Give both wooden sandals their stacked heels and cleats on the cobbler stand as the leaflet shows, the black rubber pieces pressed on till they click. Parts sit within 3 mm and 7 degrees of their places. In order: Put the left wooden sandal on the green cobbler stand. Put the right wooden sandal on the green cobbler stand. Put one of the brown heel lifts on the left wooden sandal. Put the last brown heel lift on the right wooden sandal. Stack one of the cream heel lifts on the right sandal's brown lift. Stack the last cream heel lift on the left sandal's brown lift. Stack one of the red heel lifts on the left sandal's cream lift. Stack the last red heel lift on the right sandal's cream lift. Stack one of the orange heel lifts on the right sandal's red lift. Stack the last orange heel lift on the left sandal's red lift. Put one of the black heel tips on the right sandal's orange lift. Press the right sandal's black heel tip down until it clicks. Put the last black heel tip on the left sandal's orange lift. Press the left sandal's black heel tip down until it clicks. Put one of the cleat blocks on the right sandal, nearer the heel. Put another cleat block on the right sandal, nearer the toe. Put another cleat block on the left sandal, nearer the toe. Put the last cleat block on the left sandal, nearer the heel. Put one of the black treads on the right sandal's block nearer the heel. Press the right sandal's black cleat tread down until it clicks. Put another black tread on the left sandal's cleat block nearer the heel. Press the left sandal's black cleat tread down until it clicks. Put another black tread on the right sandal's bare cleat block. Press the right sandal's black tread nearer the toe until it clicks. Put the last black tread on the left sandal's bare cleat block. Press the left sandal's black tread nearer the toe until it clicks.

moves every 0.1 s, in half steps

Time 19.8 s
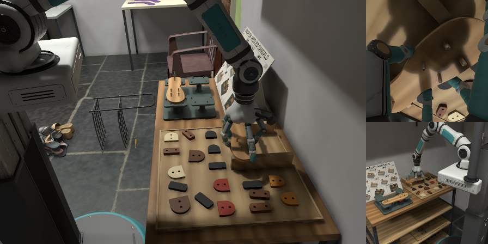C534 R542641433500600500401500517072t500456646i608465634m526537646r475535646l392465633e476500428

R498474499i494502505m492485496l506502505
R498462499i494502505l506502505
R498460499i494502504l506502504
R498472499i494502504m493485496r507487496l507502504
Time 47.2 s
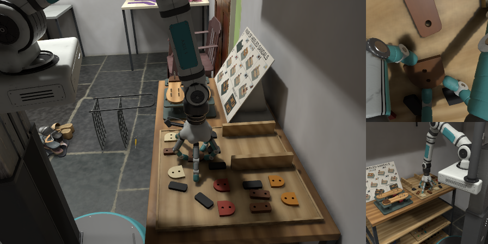C534 R505655429499600500597501526053t500464637i611464631m520527635r480528636l389464631e475496428

R500496500t500504499i494502505m497496497r503496497l507503506
R501488498t500505498i494502505r503496497l506502505
R501478498i494502505l506502505
R498472499i494502505m498498498r502497498l506502504
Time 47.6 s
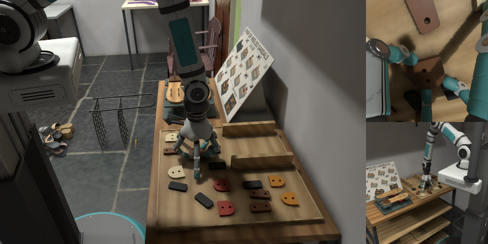C534 R505652430500600500597500526051t500465637i605466636m520526634r480527634l397467638e473494427

R496478500i494502505l503501502
hold
Ri498501501l503501502
Ri501500499
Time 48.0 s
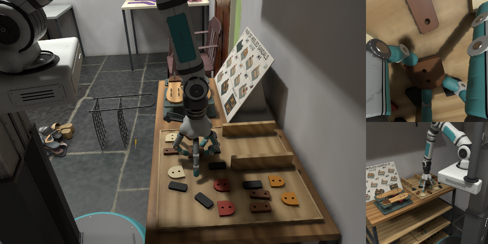C534 R505651430500600500597500526051t500465637i599468640m520526634r480527634l401468640e472491427

hold
hold
R500482504500498500500
R501462514500494500500t500505498m499498500r501497499
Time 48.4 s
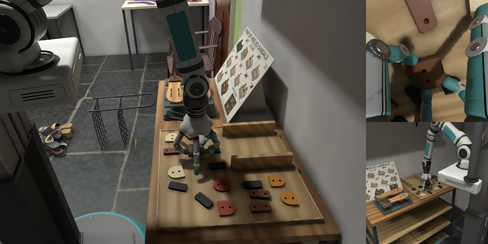C534 R505648430500600500596500527051t500465637i598468641m520526634r480527634l403468641e471491428

R501446540500484500500
R501440568500472500500
R505442594500462500500
R506448611500454500500
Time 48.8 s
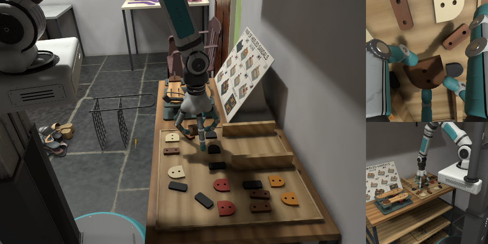C534 R506638443500600500590500544052t500466637i598468641m520527635r480527634l403468641e465482436

R505458620500452500500
R504466621500450500500
R505470620502450501500
R505474620502450501500
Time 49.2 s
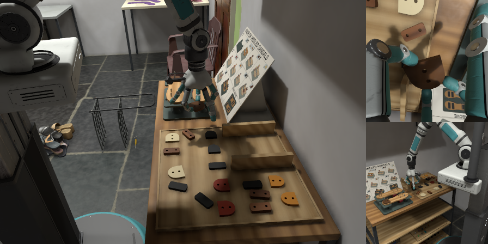C534 R508629473500600499565500576052t500466637i598468641m520527635r480527634l403468641e459480449

R505478620502450501500
R506480622502450501500
R506484622502450501500
R506486622501450498500
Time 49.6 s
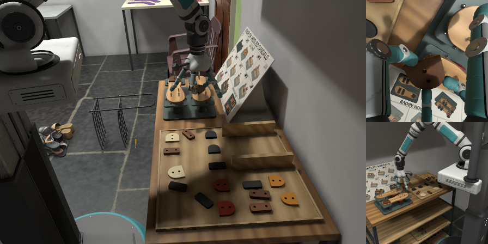C534 R510626500500600499532501595052t500466637i598468641m520527635r480527634l403468641e456484461

R506488622501450498500
R506490622502448501500
R506494622502448501500
R505496620503450499500
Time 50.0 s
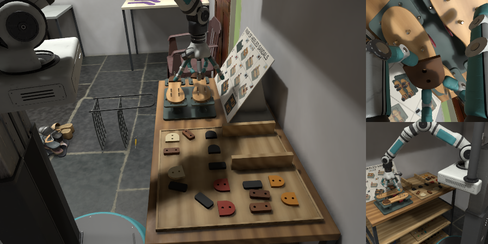C534 R512625526500600499494501600052t500466637i598468641m520527635r480527634l403468641e455494473

R505502612503454499500
R503506600502460501500
R501512573500470500500
R500514542501480498500
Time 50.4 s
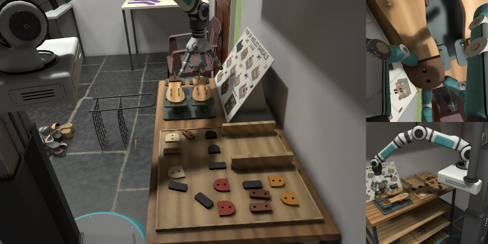C534 R513626545499600499469501595052t500466637i598468641m520527635r480527634l403468641e454507483

R501508517
R501500503503498499500
hold
hold
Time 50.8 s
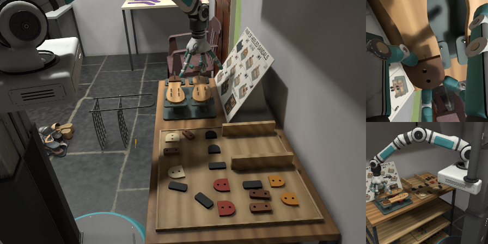C534 R514628547500600500465500594052t500466637i598468641m520527635r480527634l403468641e454510484

R498504499
R498510499500502500500
R499512497
R499510497
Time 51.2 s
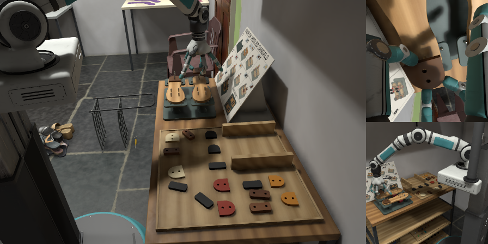C534 R514630547500600499466500594052t500466637i598468641m520527635r480527634l403468641e455512485

R499506497
hold
hold
hold
R498514496
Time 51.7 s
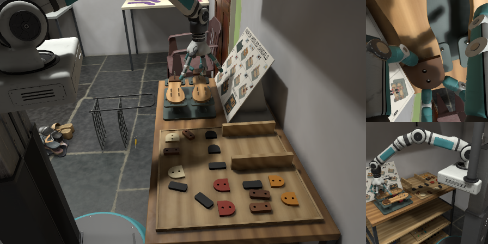C534 R514631547500600500466500594052t500466637i598468641m520527635r480527634l403468641e455512485

R498532496
R498538496
R498528499
R498514499
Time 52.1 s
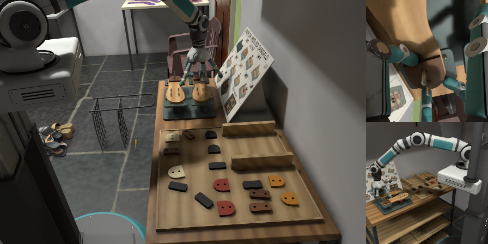C534 R514638547500600499466501594052t500466636i599468641m520527635r480527634l403468641e456517486

hold
hold
Rt500502498i501500500m499499499r501499499
Rt500500501m500499500r500499500
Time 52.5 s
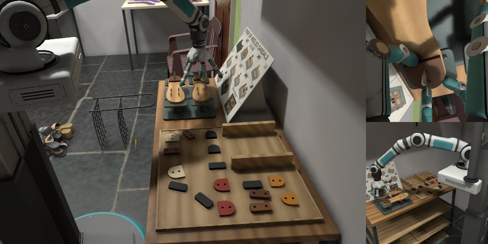C534 R514638547500600499466501594052t500466636i599468641m520527635r480527634l403468641e456518486

R498500496t500499501m500500501r500500501
Ri499500501m501501502r499501502
Rt500499501i498501502m501501502r499501502
Rt500498502i499500501m501501502r499501502
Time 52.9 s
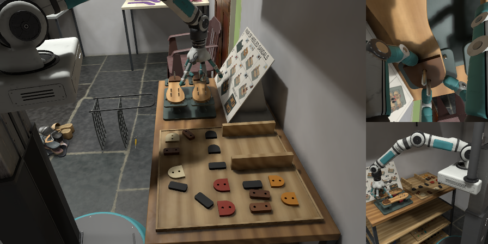C534 R514638547500600499466501594054t500465637i599468641m521528636r479529636l403468641e456518486

Rt500495506m503504506r497504506
Rt500494506m503505507
Rm503504505r496504506
Rt500495503i501500499m500500501r499501501
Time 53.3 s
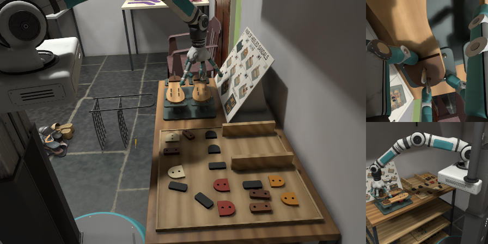C534 R514637547500600499466501594061t500465639i597468642m524533643r476533642l403468641e456517486

Ri502500499m499499498r500499499
Rt500495502
R498504496t500495502r501499499
R498502496t500493503
R498500496
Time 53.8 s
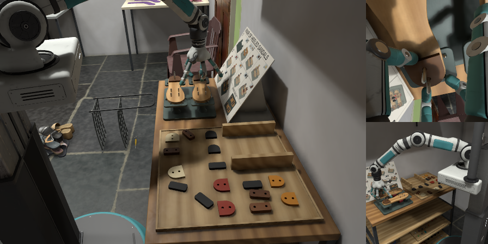C534 R514637547500600499466501594060t500465639i598468641m523531641r476532641l403468641e456517486

R498498496t500493504
R498496496t500493503
R499496495t500493503
R499488495
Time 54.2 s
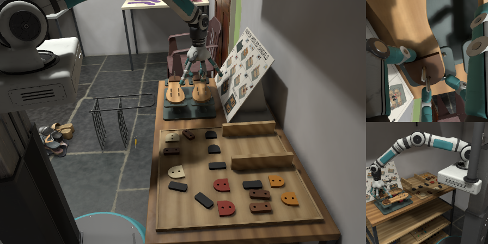C534 R514637547500600499466501594063t500460642i599468641m523531641r476532641l403468641e456517486

R497472493t500497502
R494450483t500504498i514495488m499499500r501499500l485495488
R488432462502504501500t500509496i512496490m497497499r503497499l488496490
R479432434500506500500t500504497i512496490m499499498r502499498l487496489
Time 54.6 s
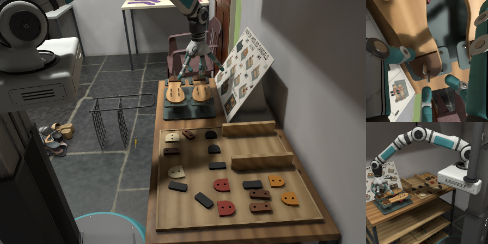C534 R513628544500600500467500594061t500461641i605466636m523531641r477531641l393465634e454507483

R469448404500508500500t500502499m499499499r501500499l494498495
R462468384500508500500t500503499i503499497m498498499r502498499l501500501
R460488376500510500500t500500499i503499497m500501499r500500499l499500499
R460502376499510502500m501501500
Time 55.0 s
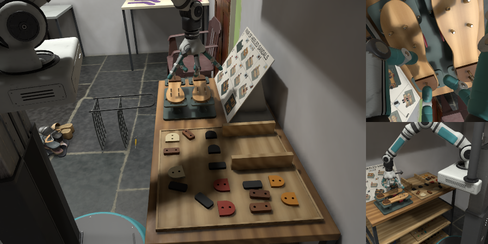C534 R506621525501600501472500596056t500464639i611464631m521529639r479529640l389464631e450487471

R462512377499510502500
R461520379499510502500r499501500
R461528379497508501500
R462534380498508499500
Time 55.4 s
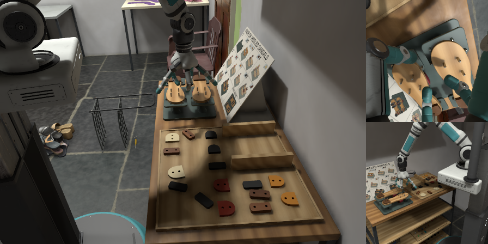C534 R496625496500600500480500598058t500463639i613463629m522530639r478530639l387464629e450478461

R463538382500508500500
R462544384500510500500
R463552387497510501500
R466558396497508501500
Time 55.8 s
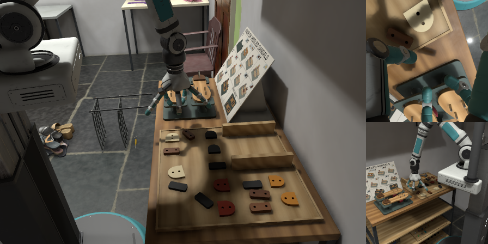C534 R489633474500600501486499599059t500463639i613463629m522530639r478530639l387464629e454478453

R471562413500506500500
R478558436500504500500
R488548462
R494530483498502499500
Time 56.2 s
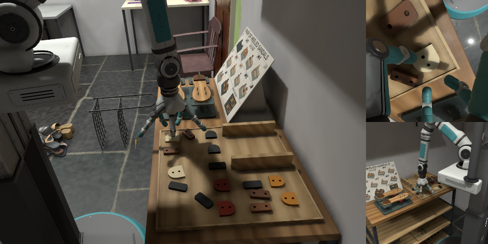C534 R484647457499600500490500599059t500463639i613463629m522530639r478530639l387464629e463485449

R497512493
hold
hold
hold
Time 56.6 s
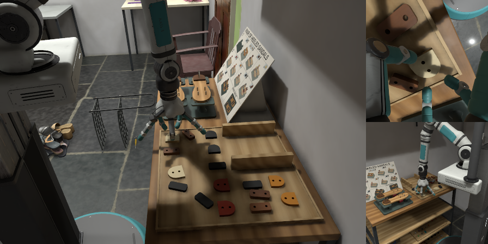C534 R483649457500600500490500600059t500463639i613463629m522530639r478530639l387464629e464487449

R501514498
R503528499
R501530498
R498524499t500502498m499499498r501499498
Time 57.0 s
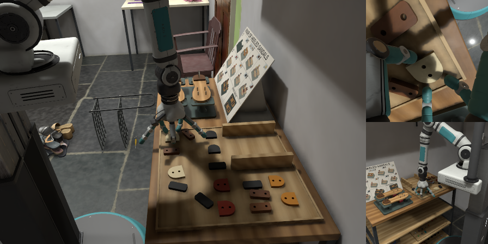C534 R484654457500600499491500600059t500463639i613463629m522530639r478530639l387464629e467491450

R497518498t500505494m497496494r503496494
R499512497m497496494
R499510497m497496496r503496496
Rm497496499r503496499
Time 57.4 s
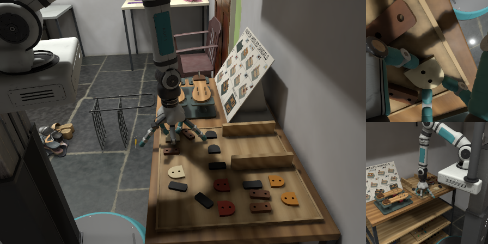C534 R484656457500600499491500600049t500468632i613463629m519526633r481526633l387464629e468493451

Rt500499503m500499500r500499500
Rt500500504i498501502m499499499r501499499l502500502
Rt500501503i494502505m499499499r501499499l505501504
R498500499t500502501m497497498r503497498l506502505
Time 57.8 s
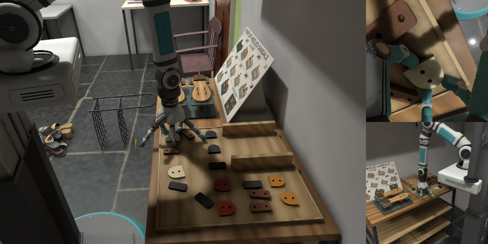C534 R484656457500600499491501600047t500467634i611464631m519525633r482525633l389464631e468493451

R498494499t500503499i494502505l506502505
R498486499t500504498i494502505l506502505
R497476498i494502505r502498499l506502505
R497472498t500504497i494502504m498498499l506502504
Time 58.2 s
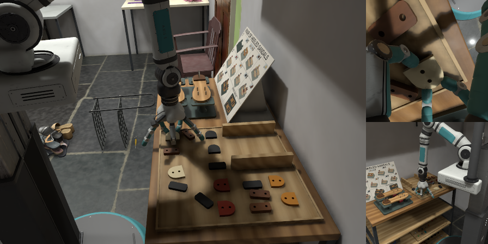C534 R484654457500600499490501600046t500468634i603466637m518524632r482524632l396466637e467491450

R498480499i494502504l506502504
Rl506502504
Ri495502503m498497499l506502504
hold
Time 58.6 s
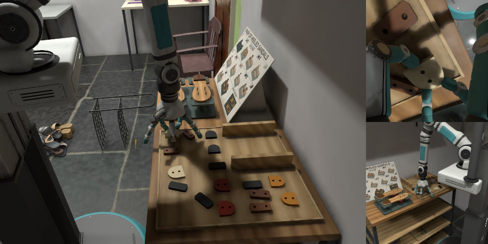C534 R484651457500600500491500600046t500468633i597468641m518525633r482525632l403469641e465489450

R499496497
R500482500i497501501r501497499l502501501
R500466507
R507450527
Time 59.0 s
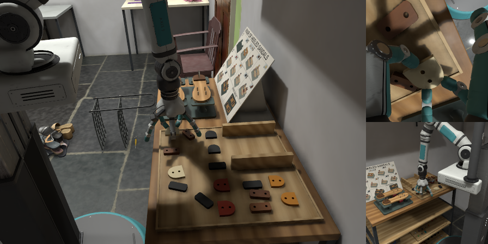C534 R484649457500600500491500600046t500468633i594470643m518525633r482524633l406470643e463486450

R515440549
R525440575
R528444594
R532452603
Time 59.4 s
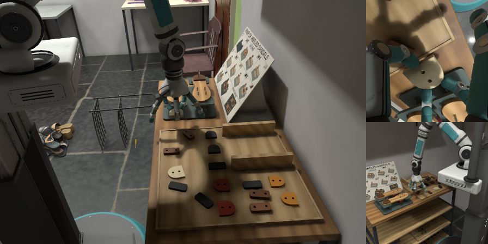C534 R489636473500600499491501600046t500468633i593470643m518524633r481524633l407470643e455479455

R533460606
R533468608
R535472609
R535478609
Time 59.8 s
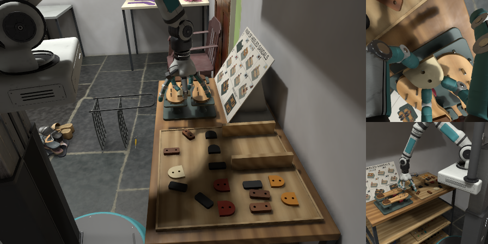C534 R497629496500600499491501600046t500468633i593470643m518524633r481524633l407470643e451481463

R534480611
R534484611
R536486612
R534490611
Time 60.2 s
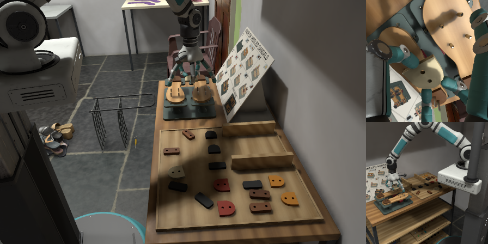C534 R504626518500600499491501600046t500468633i593470643m518524633r481524633l407470643e452490473

R533494608503500499500
R531502600t500504498m499497500r502498500
R526506585
R518512560
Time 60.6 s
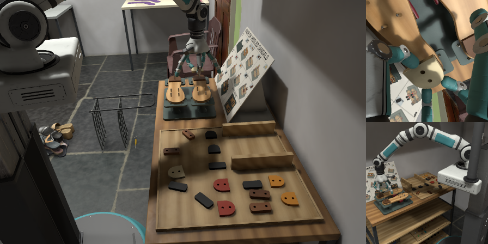C534 R512626542500600499491501600046t500468633i593470643m519525634r482525633l407470643e454505482

R510514534
R503508514
R501500503
hold
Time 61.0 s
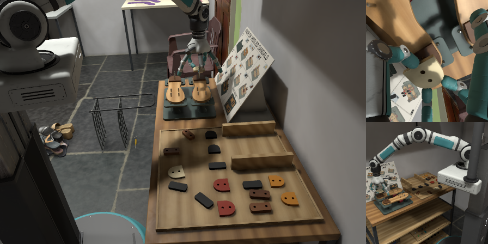C534 R514628547500600500491500600046t500468633i593470643m519525634r482525634l407470643e455510484

hold
R499504497
R500510500
R500514500
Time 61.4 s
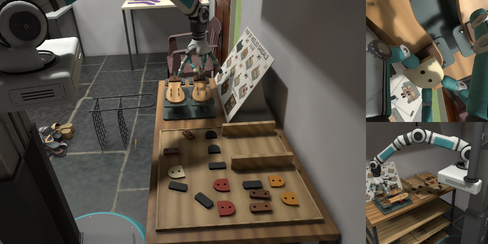C534 R514630548500600500491500600046t500468633i593470643m519525634r482525634l407470643e455512485

R498512499
hold
R499500497
R499498497
Rm497497498r501497499
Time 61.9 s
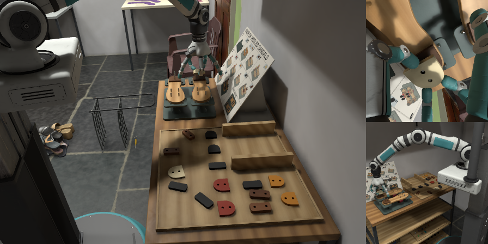C534 R514631548500600500491500600046t500468633i593470643m519524634r482525634l407470643e455513485

R499500497
R499510497
R499522497
R499526497
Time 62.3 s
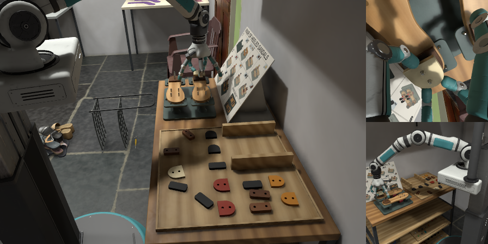C534 R514633548500600500491500600046t500468633i593470643m518525634r482525634l407470643e456515485

R499520497
R499510497
R499502497
hold
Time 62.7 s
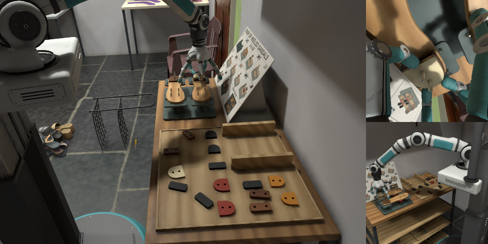C534 R514637548500600500491500600046t500468633i593470643m518525633r482524633l407470643e456517486

hold
Rt500502499m499499499r501499499
Rt500501500m499500500r500500501
R499498497t500500501m500501500r500501500
Rt500499500m501501500r499501500
Rt500499501
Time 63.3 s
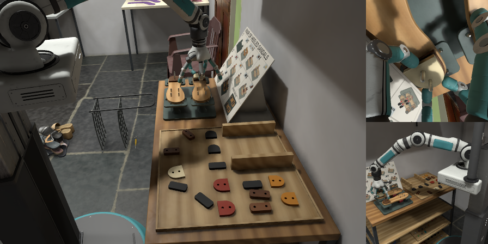C534 R514637548500600500491500600049t500467634i593470643m519526634r481526634l407470643e456517486

Rm501501500r499501500
Rt500494507m503504504r497503503
R497498498t500496505
Rt500498503m502502503
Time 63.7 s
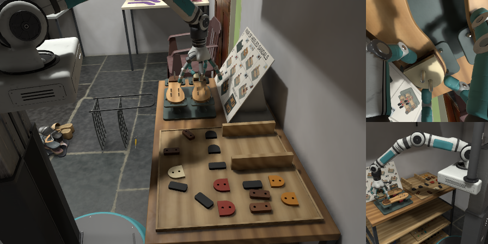C534 R514637548500600500491500600057t500462639i593470643m522529637r479528636l407470643e456517486

Rr499501501
Rt500501499
Rt500501499m499500500
R499496497
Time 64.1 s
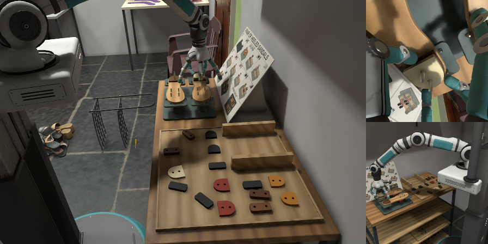C534 R514637548500600500491500600056t500464638i593470643m522529637r478529637l407470643e456517486

R499494497
R499492497
R499492497i501500499l499500499
R498492496i509497495m501501501r500502502l490497494
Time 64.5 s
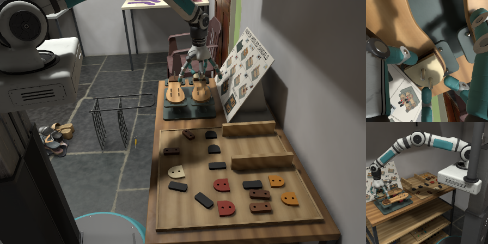C534 R514636548500600500491500600056t500464638i594470642m522529637r478529637l406470643e456516486

R498494496i514495491m500500501r500501502l486495491
R498486496t500499500r500501501l485495490
R497470493502502501500i509497493l490496492
R494454475502504501500t500499501i507498495m501501502r499501502l494498494
